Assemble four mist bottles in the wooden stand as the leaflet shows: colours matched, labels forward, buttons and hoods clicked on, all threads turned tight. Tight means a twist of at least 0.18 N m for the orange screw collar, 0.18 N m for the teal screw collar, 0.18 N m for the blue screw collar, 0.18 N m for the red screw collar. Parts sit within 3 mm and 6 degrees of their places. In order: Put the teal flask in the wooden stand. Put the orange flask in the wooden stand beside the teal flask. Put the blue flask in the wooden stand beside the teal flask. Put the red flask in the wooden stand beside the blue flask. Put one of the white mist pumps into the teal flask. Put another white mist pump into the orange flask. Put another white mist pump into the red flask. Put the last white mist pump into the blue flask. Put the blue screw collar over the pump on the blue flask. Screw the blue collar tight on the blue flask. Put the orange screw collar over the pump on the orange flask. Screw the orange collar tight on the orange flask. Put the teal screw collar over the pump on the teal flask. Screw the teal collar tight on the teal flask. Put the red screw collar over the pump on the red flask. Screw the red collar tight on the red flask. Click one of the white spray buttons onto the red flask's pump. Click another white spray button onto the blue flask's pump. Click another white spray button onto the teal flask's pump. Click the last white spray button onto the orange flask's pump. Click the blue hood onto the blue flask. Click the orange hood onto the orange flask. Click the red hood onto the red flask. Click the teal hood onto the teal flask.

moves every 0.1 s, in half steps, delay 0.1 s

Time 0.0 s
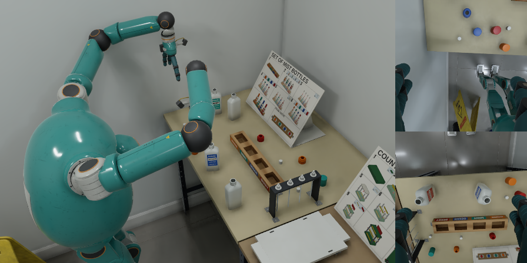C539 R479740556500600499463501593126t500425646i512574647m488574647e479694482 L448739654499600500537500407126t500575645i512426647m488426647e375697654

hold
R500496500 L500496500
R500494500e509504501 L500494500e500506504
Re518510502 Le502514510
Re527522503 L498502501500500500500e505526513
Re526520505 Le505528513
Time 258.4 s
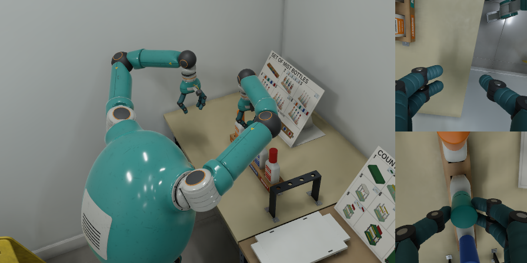C539 R528777598506600501598494520023t500481645i512521646m488521646e535720523 L469761611500600500411500454047t500533646i512468646m488469647e399715635

R500514500
R499518498
R500522500
R500522500
hold
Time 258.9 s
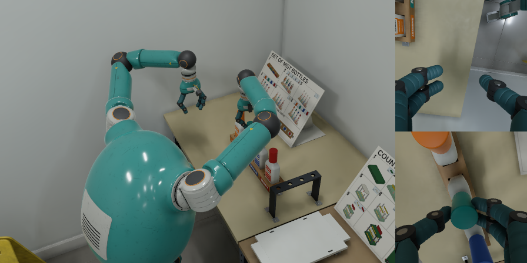C539 R528777598506600501599494510023t500481645i512521646m488521646e535721523 L469761611500600500411500454047t500533646i512468646m488469647e399715635

R500510500
R500498500
R500490500
R500484500
hold
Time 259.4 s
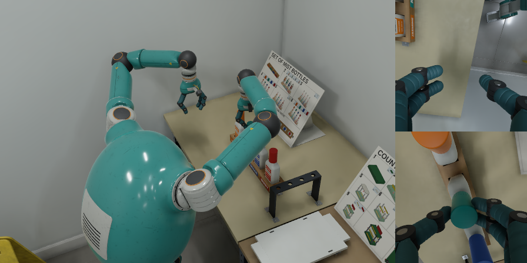C539 R528776598506600500599494511023t500481645i512521646m488521646e535720523 L469762611500600500411500454047t500533646i512468646m488469647e399715635

hold
R500500500
hold
Rt500519492i500486496m500485495
R499502498t500516494i500489497m500487496
R499506498t500514495i500490497m500489497
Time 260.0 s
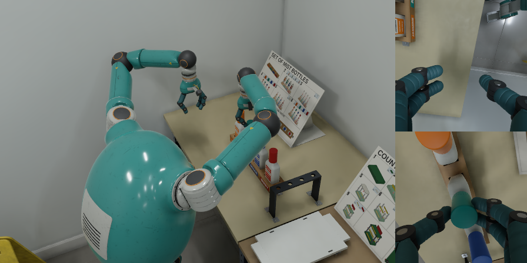C539 R528775598506600500599494511023t500481645i512521646m488521646e535719523 L469761611500600500411500454047t500533646i512468646m488469647e399715635

R501510497t500512496i500492498m500491498
R500512500t500511497m500492498
R500508500t500510497i500493498
Rt500509497i500494498m500492498
Rm500493498
Rt500508497
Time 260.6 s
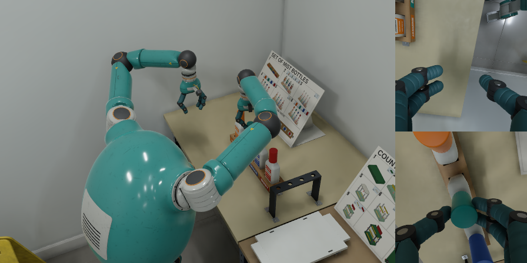C539 R528777598506600500599494511025t500480646i512522646m488522647e535720523 L469761611500600500411500454047t500533646i512468646m488469647e399715635

Rt500506498i500496499m500495499
Rt500502500i500498500m500498500
R500500500500502500500t500499500i500501500m500501500
R500498500t500498500i500502500m500502500
R500492500t500497500i500504500m500503500e497488499
R500476500t500496500i500504500m500504500
R500460500t500489500i500510500m500509500
R499448492i500507500m500507500
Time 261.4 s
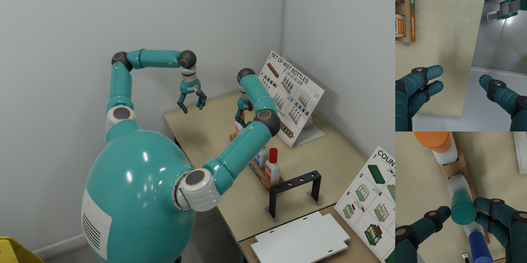C539 R528774598506600500599494510031t500477646i512525647m488525647e535718523 L469761611500600500411500454047t500533646i512468646m488469647e399715635

R497438482501500502500i500504500
R494434462500500504500m500501499
R490434442498500505500
R488442436498498505500
R488452442500498504500e525468454
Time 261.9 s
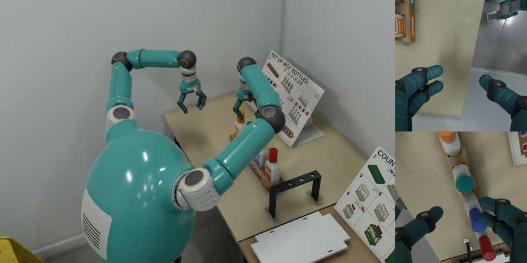C539 R526757588503600500599497511047t500467646i512532647m488531646e540709513 L469761611500600500411500454047t500533646i512468646m488469647e399715635

R493464453500500504500
R495474465
R497488482
R498496494
hold
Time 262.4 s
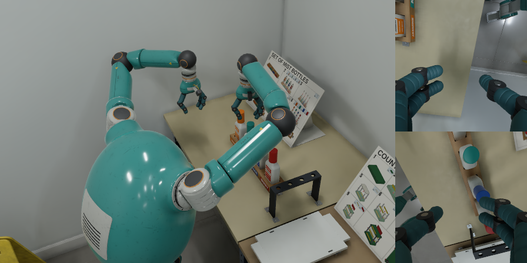C539 R525749578501600501599499511047t500467646i512531647m488531646e544705507 L469761611500600500411500454047t500533646i512468646m488469647e399715635

hold
hold
hold
hold
hold
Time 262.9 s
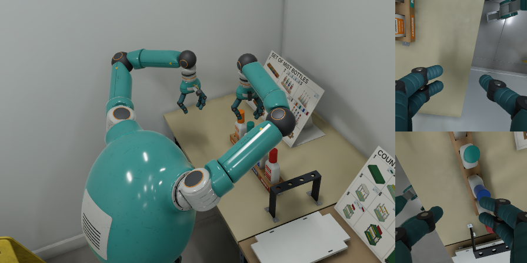C539 R524749578501600500599499511047t500467646i512531647m488531646e544705507 L469761611500600500411500454047t500533646i512468646m488469647e399715635

hold
hold
hold
hold
hold
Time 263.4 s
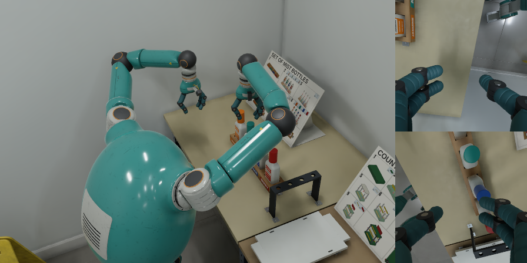C539 R524749578501600500599499511047t500467646i512531647m488531646e544705507 L469761611500600500411500454047t500533646i512468646m488469647e399715635

done
